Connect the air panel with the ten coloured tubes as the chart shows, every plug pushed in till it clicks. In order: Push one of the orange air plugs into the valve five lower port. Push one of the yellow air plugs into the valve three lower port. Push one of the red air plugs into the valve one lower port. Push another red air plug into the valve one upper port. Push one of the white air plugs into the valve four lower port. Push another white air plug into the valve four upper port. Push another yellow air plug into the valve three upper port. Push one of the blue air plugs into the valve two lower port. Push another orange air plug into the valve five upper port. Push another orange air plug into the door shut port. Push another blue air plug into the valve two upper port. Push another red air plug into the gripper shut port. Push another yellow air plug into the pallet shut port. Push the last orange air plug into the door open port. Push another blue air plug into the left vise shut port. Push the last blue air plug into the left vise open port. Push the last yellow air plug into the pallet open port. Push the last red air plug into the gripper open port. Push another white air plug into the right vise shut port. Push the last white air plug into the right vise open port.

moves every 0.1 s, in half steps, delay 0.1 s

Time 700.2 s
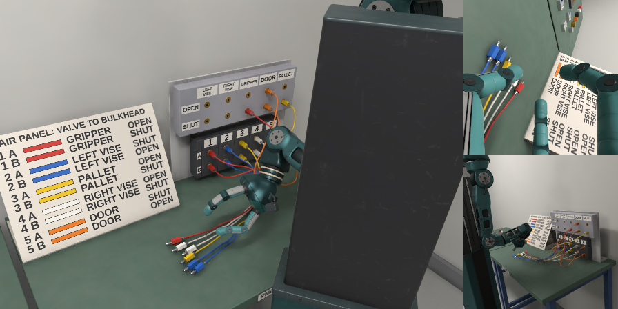C530 R497660443417543463444434550054t500466652i531518652m470518653e576623421

R487566487491478480500
R491556492494484481500
R497534497496492487500
R500512500
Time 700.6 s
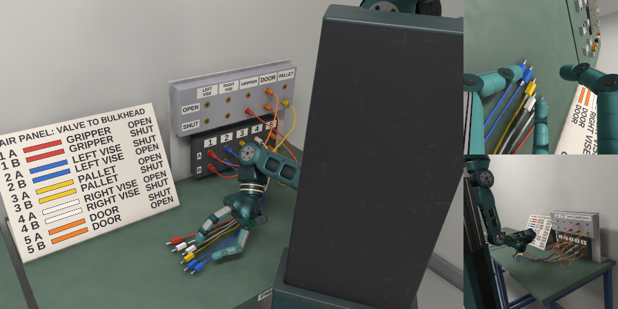C530 R494674438432549446428446543054t500466652i531518652m470518653e567623432

hold
R500500500502500499500
R499500496
R494500470499498490500
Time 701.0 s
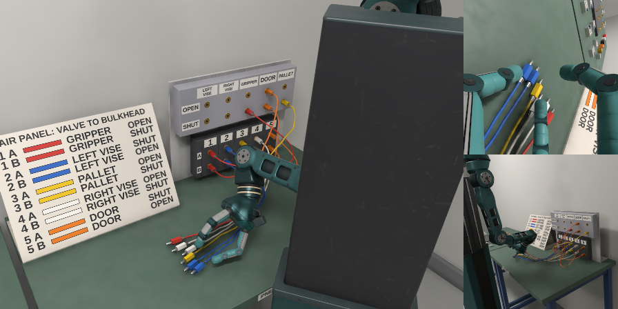C530 R495676438433550445426448542054t500466652i531518652m470518653e566623433

R491502446496496480500
R491508448496494482500
R495514466496494489500
R501516483
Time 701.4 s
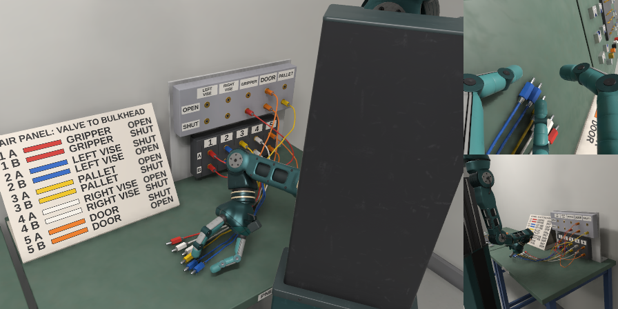C530 R493677430440556442420456541054t500466652i531518652m470518653e566623432

R504518492
R507520496
R508518493
R513516489m494504502
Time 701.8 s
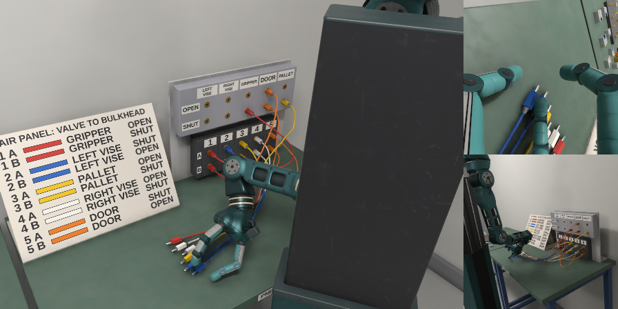C530 R493679427442556441419458540050t500466652i531518652m475515651e565623432

R511512490m491505502
R510506491m493504502
R512500492m499501500
R511488494t500498500
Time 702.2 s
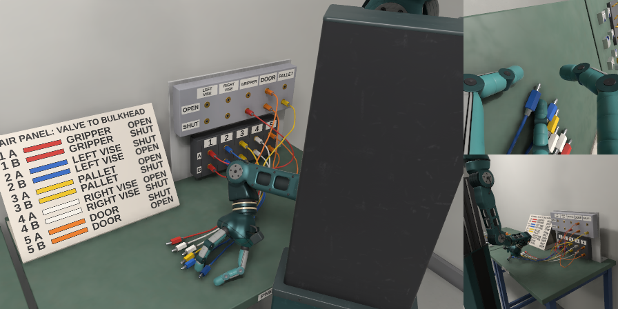C530 R496681425442556441419458540053t500467652i531518652m469518653e567623431

R505478503500502500500t500498500
R510472530503506510500
R517476553505510515500m501500500
R514486542504508511500
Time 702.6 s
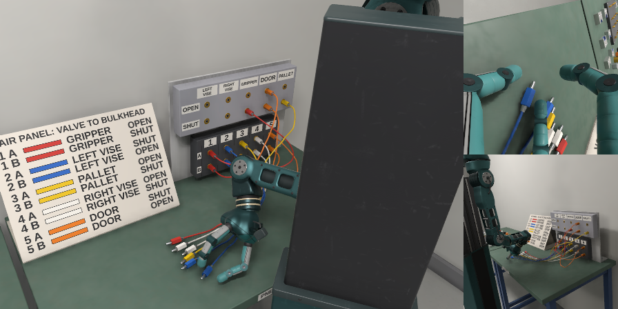C530 R498678427440555443420456541055t500465652i531518652m469518653e570623429

R506494517
R501498502501500502500
R499500498
hold
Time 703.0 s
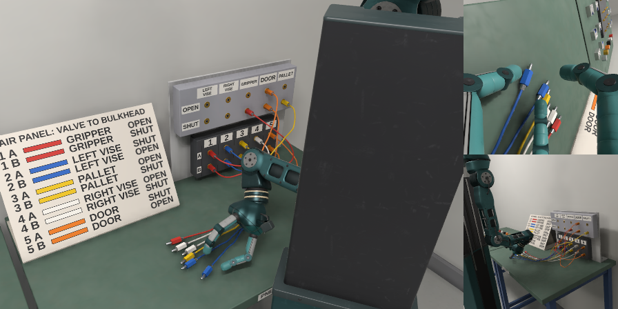C530 R499676433435553446424451543054t500465652i531518652m470518653e571623428

R499502498t500502500i498499500m503498500
R494510500499494498500t500505500i496498500m505497500
R489516497498488494500i496498500
R486518496498486492500t500505500i496498500m505497500
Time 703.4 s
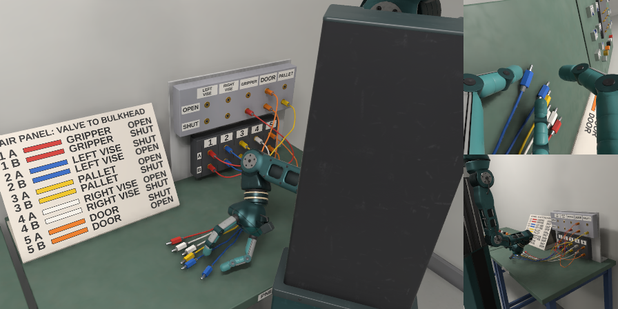C530 R499676432436553445424451542050t500467652i529517652m472516653e570623428

R485518494498486492500t500505500i496498500m505497500
R488518496500488494500t500505500i496498500m505497500
R492516494500490494500t500504500i496498500m505497500
R496514495t500504500i496498500m505497500
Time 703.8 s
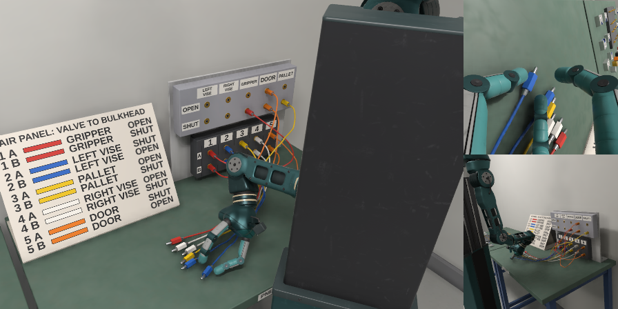C530 R496680431444555438417456535037t500473652i524514652m478513653e564623434

R499512496499498498500t500504500i496498500m505497500
R501510496499500498500t500504500i496498500m505497500
R499510498t500504501i496498500m505497500
R498510501t500503501i496498500m505497500
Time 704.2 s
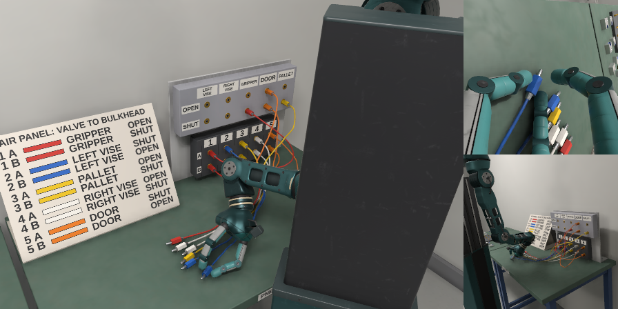C530 R496683430447556436416458533025t500480652i520511652m484509653e561623435

R498512501t500498501i496497500m501499500
R498516501i496497500
R498518501i496497500
R498518501i495497500
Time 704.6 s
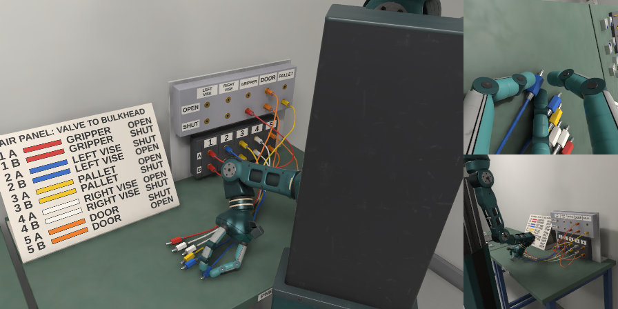C530 R496683430447555436416458533017t500483651i515509653m486508653e561622436

Ri495497500
Rt500502500i494497497m506496497
Rt500511495i484491488m518489489
Rt500520489i475486479m528484479
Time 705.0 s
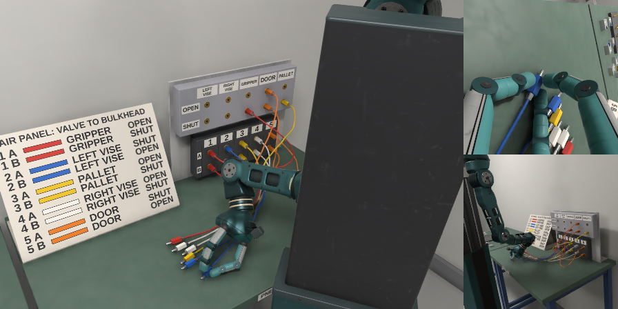C530 R496683430447555435416457533012t500484651i509505652m487508652e561622436

Rt500522487i478487480m531482476
Ri478487482m530483477
Rt500521488
R501512504504502499500i479488482
R508488510506508506500
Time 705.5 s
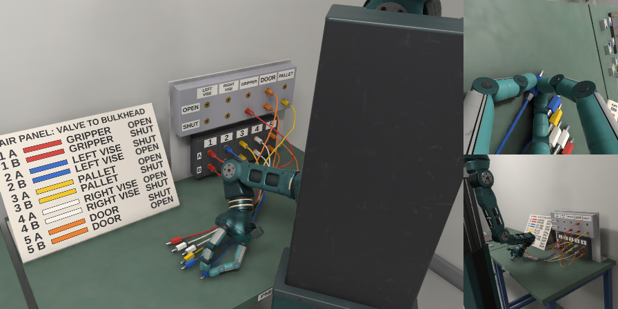C530 R496684430447555435416457533005t500485650i504502647m489506651e561622436

R514460518509516516500
R519436525507524523500
R519424534507532523500
R512422544503548516500
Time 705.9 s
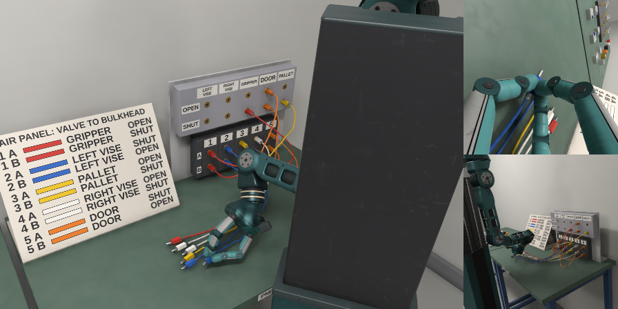C530 R498674435433551446426446541000t500488649i500500645m490506651e570624429

R503424556497560505500
R498428564493564498500
R495430567491562497500
R495428567488560496500
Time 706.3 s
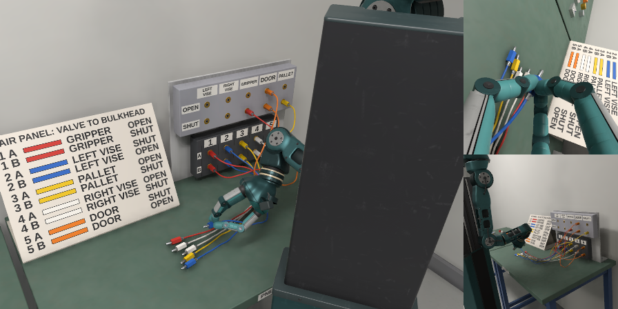C530 R499659447416549478450445567000t500488649i500500645m490506651e577623420

R496428566486558496500
R496428566488554496500
R495430567488552496500
R494434573489552493500t500517491i486492489m526485480
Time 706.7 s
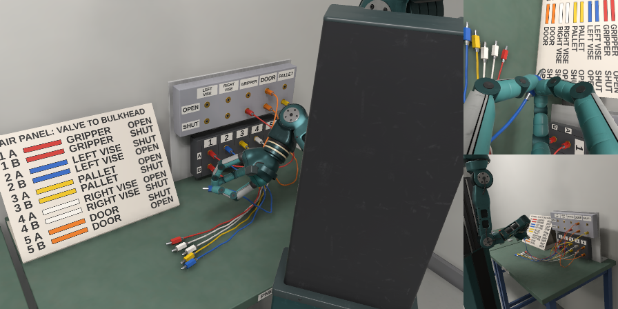C530 R498643462415552509480453586000t500488649i500500645m490506651e577623418

R496440577491552492500t500512494i491495494m520488486
R497446587494554494500
R499452595494556496500t500513493i489494492m522487484
R501458601496558495500t500512494i491495493m521488486
